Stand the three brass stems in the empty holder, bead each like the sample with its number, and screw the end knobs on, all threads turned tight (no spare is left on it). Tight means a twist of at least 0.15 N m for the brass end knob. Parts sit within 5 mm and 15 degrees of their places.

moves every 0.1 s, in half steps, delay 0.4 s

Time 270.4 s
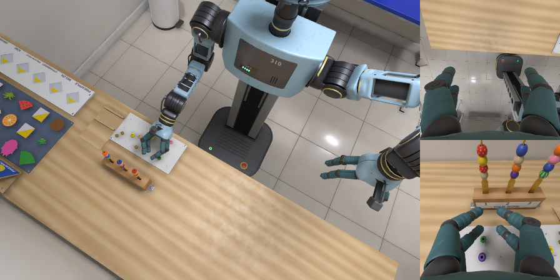C568 R461753334457555429414500551021t519481631i519519631m481519631r481481631e509740444 L597656287500600500411500546111t519566631i519434631m481434631r481566631e649631334

R498504502
hold
hold
R500500502
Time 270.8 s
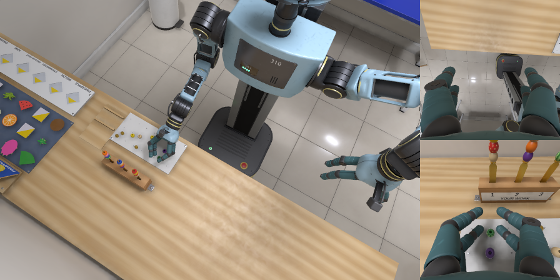C568 R463758334457554427414500551021t519481631i519519631m481519631r481481631e511740446 L597657287500600500411500546111t519566631i519434631m481434631r481566631e649631334

R500500502
hold
R500502502
R500512504500494500500
R501524506500488500500
R499528506
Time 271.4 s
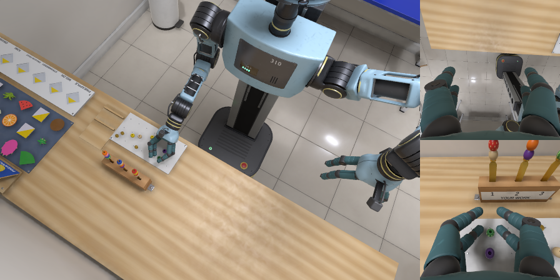C568 R463759334457554427414500551021t519481631i519519631m481519631r481481631e511740446 L597656287500600500411500546111t519566631i519434631m481434631r481566631e649631334

R500524504
R500514500500498498500
R500506500
hold
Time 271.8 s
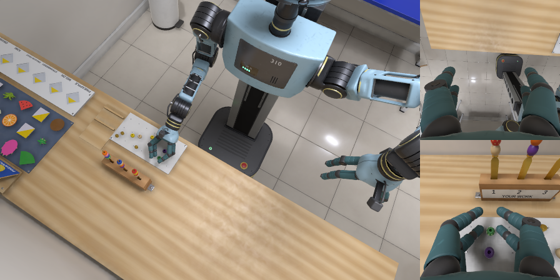C568 R463761334460554426412500547021t519481631i519519631m481519631r481481631e510739447 L597657287500600500411500546111t519566631i519434631m481434631r481566631e649631334

hold
hold
Rt500506500i500494500m500495500r500505500
R498500502
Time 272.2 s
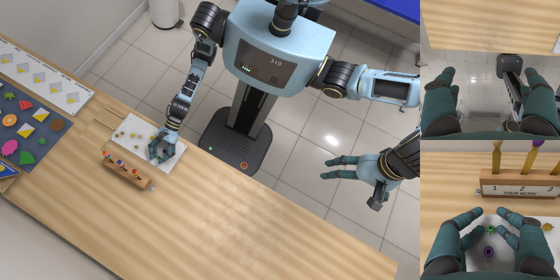C568 R463763334461554425411500546021t519481631i519519631m481519631r481481631e508739448 L597656287500600500411500546111t519566631i519434631m481434631r481566631e649631334

Rt500506500i500494500r500505500
Rt500506500i500494500m500495500r500505500
Rt500506500i500494500m500495500r500506500
R500500502t500506500i500494500m500499500r500501500
Rt500506499i500494499m500500499r500500499
Rt500502499i500497499m500495498r500506498
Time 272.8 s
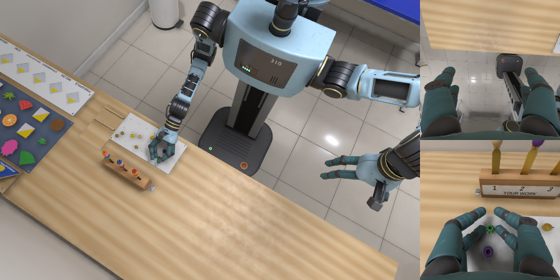C568 R463763334462554425411500546010t519487632i519513631m481516631r481484631e508739448 L597656287500600500411500546111t519566631i519434631m481434631r481566631e649631334

Rt500505497i500492496m500488496r500512496
Rt500502499i500496498m500492498r500508498
Rt500502499
hold
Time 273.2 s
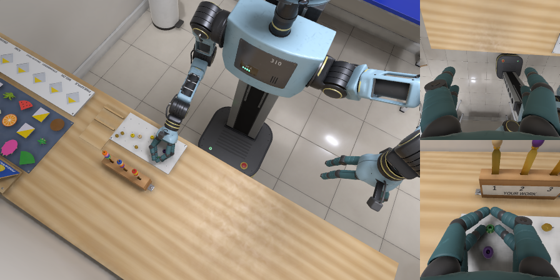C568 R463763334462554425411500546000t519494631i519507631m481516631r481485632e508739448 L597656287500600500411500546111t519566631i519434631m481434631r481566631e649631334

hold
hold
hold
R500494502
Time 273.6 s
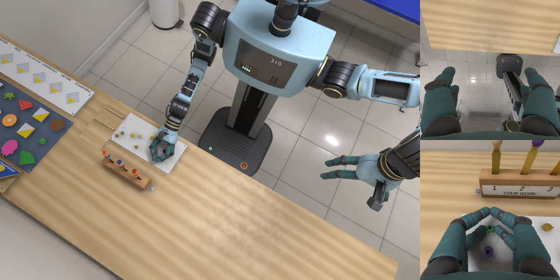C568 R463763334462554425411500546000t519494631i519507631m481515631r481486632e508739448 L597656287500600500411500546111t519566631i519434631m481434631r481566631e649631334

R500486502
R498466500e488500499
R496444498e483502492
R489416489500502500500e477508473
R482396478500504500500e473512451
R477382469e466514428
R474378465500506500500e461512411
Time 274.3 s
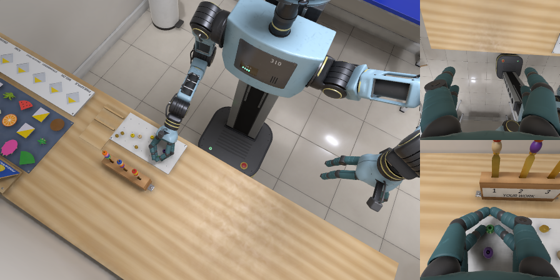C568 R462760334462554425411500546000t519494631i519507631m481515631r481486632e507739448 L597656287500600500411500546111t519566631i519434631m481434631r481566631e649631334

R472374465e457506399
R470378463500506500500e453498390
R467392454e452488388
R464414446498504502500e455480395
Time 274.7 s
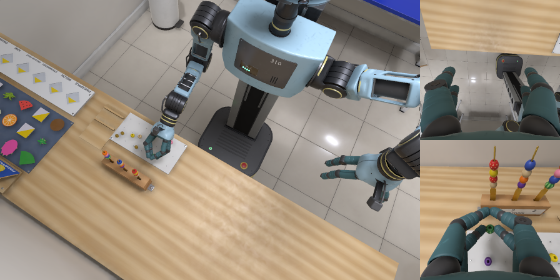C568 R459743330460554426412500547000t519494631i519507631m481515631r481486632e503741441 L597656287500600500411500546111t519566631i519434631m481434631r481566631e649631334

R465442448e463480418
R472466459
R482486476
R491496489500500500500
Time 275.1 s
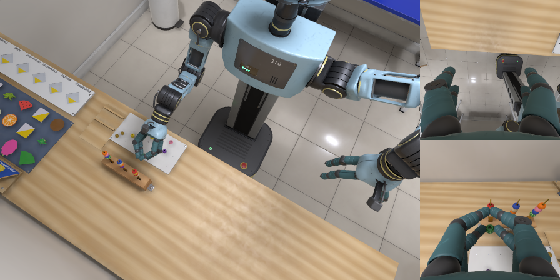C568 R454723323458555427413500550000t519494631i519507631m481515631r481486632e495741423 L597656287500600500411500546111t519566631i519434631m481434631r481566631e649631334

R498502498
hold
R500502502
hold
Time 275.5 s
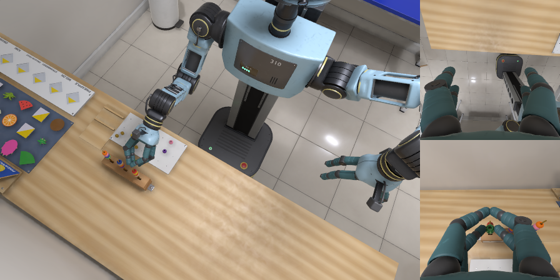C568 R449717315457554428414500551000t519494631i519507631m481515631r481486632e490738411 L597656287500600500411500546111t519566631i519434631m481434631r481566631e649631334

hold
R491502489
R482504476t500501499i500497498
R483506474
R486508482
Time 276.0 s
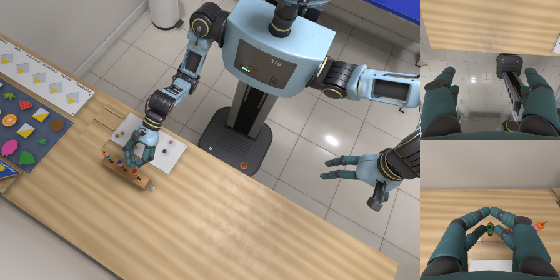C568 R449718315457554428414500551000t519494631i519507631m481515631r481486632e490738411 L597656287500600500411500546111t519566631i519434631m481434631r481566631e649631334

R493510493t500502499
R498514500
R500526502
R500536502
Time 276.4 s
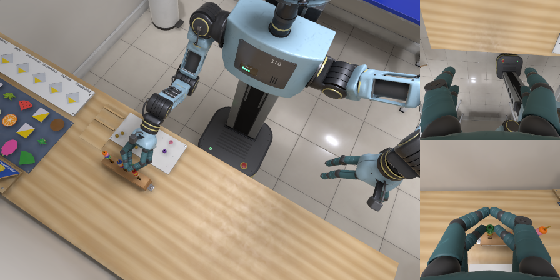C568 R447718312457554428414500551000t519493631i519507630m481515631r481486632e489737408 L597656287500600500411500546111t519566631i519434631m481434631r481566631e649631334

R500530502
hold
hold
hold
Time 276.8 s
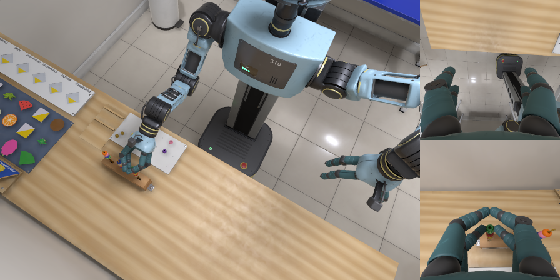C568 R447722311457554428414500551000t519493630i519507630m481515631r481486632e490737410 L597656287500600500411500546111t519566631i519434631m481434631r481566631e649631334

hold
Ri500497499
R500500504t500499500i500501500m500496499r500504498
Rt500492501i500507501m500501499r500499499
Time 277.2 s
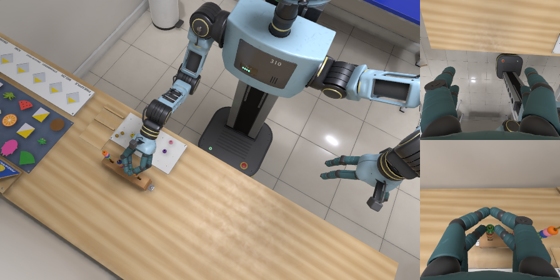C568 R447725311457554428414500551000t519493630i519507630m481515631r481486632e490738411 L597656287500600500411500546111t519566631i519434631m481434631r481566631e649631334

R503500508t500488501i500512501m500504500r500496500
R513498528m500504500r500496500
R525498551t500494500m500504500r500496500
R530512576504494496500m500502500r500498500e513514568
R528528594509490495500e509512587
R517548600515482492500
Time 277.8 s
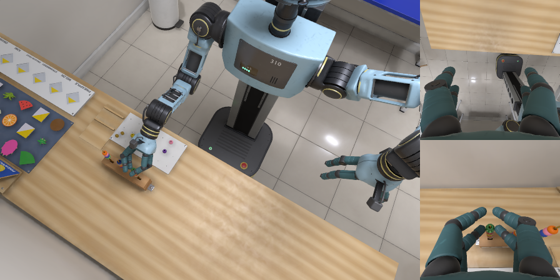C568 R447725311457554428414500551013t519485631i519514631m481517631r481483632e490738411 L597657287500600500411500546111t519566631i519434631m481434631r481566631e649631334

R507562601517480492500
R501572599513478493500
R501574601506482497500
R503574603496486502500
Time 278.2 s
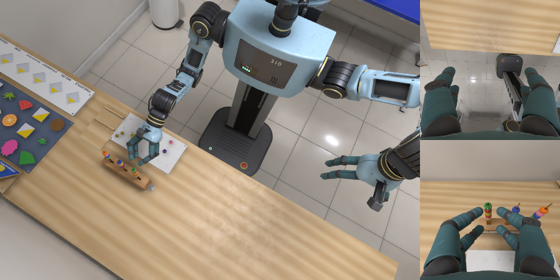C568 R452729326462558428411500546021t519481631i519519631m481519631r481481632e493741425 L597656287500600500411500546111t519566631i519434631m481434631r481566631e649631334

R503572601487490505500
R504572593485494506500
R502572579485496506500
R500564552
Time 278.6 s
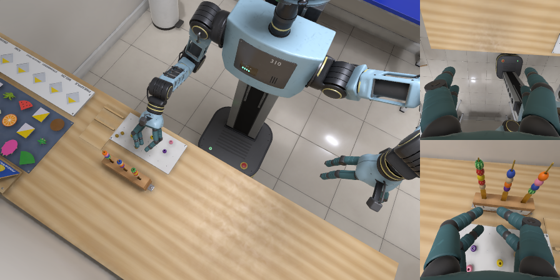C568 R453740340471562427407500537021t519481631i519519631m481519631r481481632e495740441 L596656287500600500411500546111t519566631i519434631m481434631r481566631e649631334

R499554530
R501536512
R502522504
R502510500
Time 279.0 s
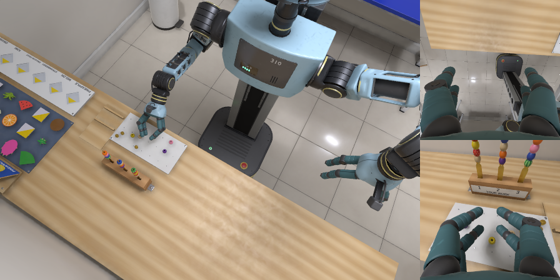C568 R454753356473555421405500533021t519481631i519519631m481519631r481481632e507731466 L597656287500600500411500546111t519566631i519434631m481434631r481566631e649631334

R500504500
hold
hold
hold
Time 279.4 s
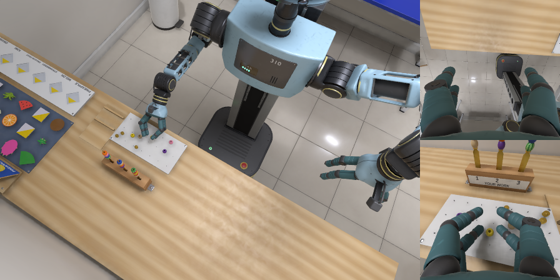C568 R453759357472554421405500533021t519481631i519519631m481519631r481481632e508730467 L597656287500600500411500546111t519566631i519434631m481434631r481566631e649631334

R502514504498514500500
R504526504498526500500
R504530502500526500500
R502522500
R500512498
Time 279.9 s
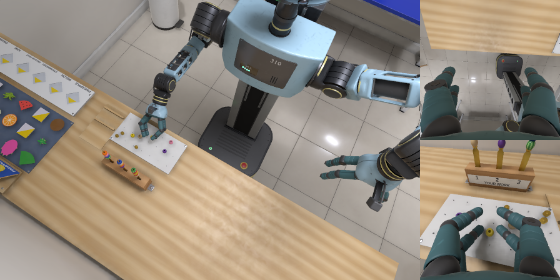C568 R453759357471554421406500534021t519481631i519519631m481519631r481481632e509730466 L596656287500600500411500546111t519566631i519434631m481434631r481566631e649631334

hold
hold
hold
hold
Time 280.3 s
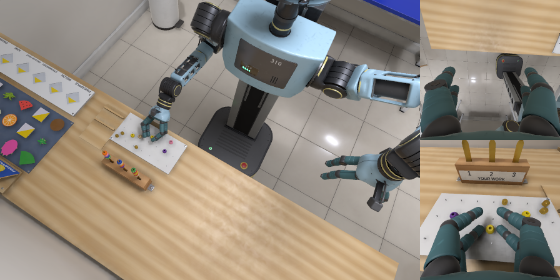C568 R454763357463554425410500544021t519481631i519519631m481519631r481481632e518732462 L597657287500600500411500546111t519566631i519434631m481434631r481566631e649631334

Rt500505500i500494500m500494500r500506500
R498500504
Rt500505500
R498500504t500505500i500494500m500494500r500507500
Rt500505500i500494500m500499500r500502499
Rt500505500i500494500
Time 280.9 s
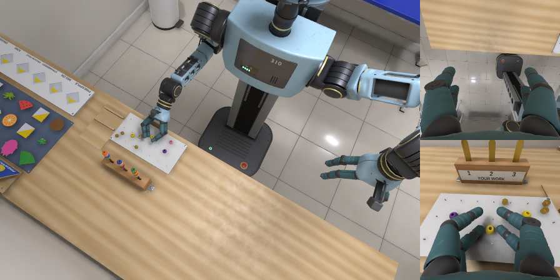C568 R454763357462554425410500545020t519482631i519518631m481519631r481481632e518732461 L597656287500600500411500546111t519566631i519434631m481434631r481566631e649631334

Rt500505500i500494500
Rt500505500i500495500m500499499
Rt500501499i500497498m500495498r500505498
Rt500504497i500492495m500489496r500512496
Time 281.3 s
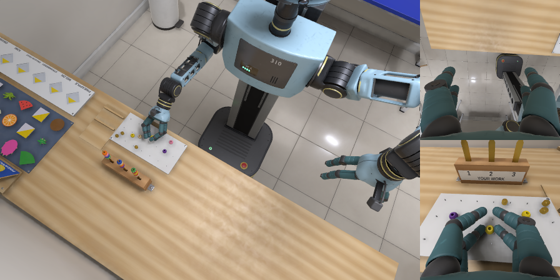C568 R453763357463554425410500545006t519489631i519511631m481515632r481484632e518732461 L597656287500600500411500546111t519566631i519434631m481434631r481566631e649631334

Rt500502498i500496497m500493498r500507498
Rt500502499r500507498
hold
hold
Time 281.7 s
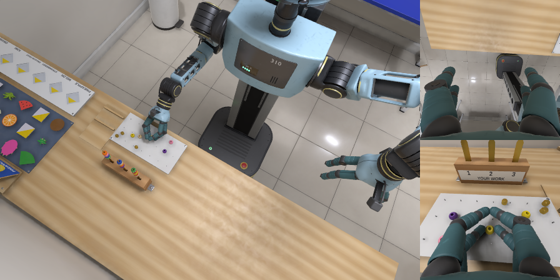C568 R453763357462554425410500545000t519493631i519506631m481514631r481484631e518732461 L597656287500600500411500546111t519566631i519434631m481434631r481566631e649631334

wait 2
R500494502
R500486502e493498505
R500468500
R496450496
R488428479498502500500
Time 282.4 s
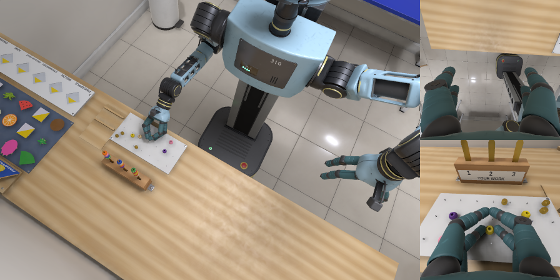C568 R453763357463554425410500545000t519493630i519506630m481514631r481485631e518732461 L597656287500600500411500546111t519566631i519434631m481434631r481566631e649631334

R478412459
R470402442498504500500
R465400434500506500500
R463402432500506500500
